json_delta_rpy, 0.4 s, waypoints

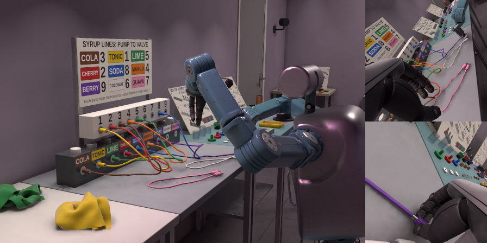R 505 -308 15, -4 -6 -100, 63 -78 2, 10, tips 15 33 124, 23 57 125, 7 57 125. L 423 369 288, 9 -17 -98, -58 79 -19, 25, tips 15 -27 124, 24 -67 126, 6 -67 125. Base. Camera -126 1566 520, 44 -88 -18, -89 -45 0

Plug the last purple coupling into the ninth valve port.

{"right": {"position": {"x": 7.1, "y": 12.0, "z": 47.2}, "rotation": {"roll": -2.0, "pitch": -1.4, "yaw": 15.1}, "grip": 0.00, "thumb": {"thumb_x": 3.7, "thumb_y": 27.7, "thumb_z": -11.6}, "index": {"index_x": -2.1, "index_y": -12.4, "index_z": -5.5}, "middle": {"middle_x": -1.5, "middle_y": -13.2, "middle_z": -6.5}}, "left": {"position": {"x": 0.2, "y": -0.2, "z": 0.0}, "thumb": {"thumb_x": 0.1, "thumb_y": 0.5, "thumb_z": 0.2}, "index": {"index_x": 0.0, "index_y": 0.1, "index_z": 0.0}, "middle": {"middle_x": 0.0, "middle_y": 0.4, "middle_z": 0.2}}}
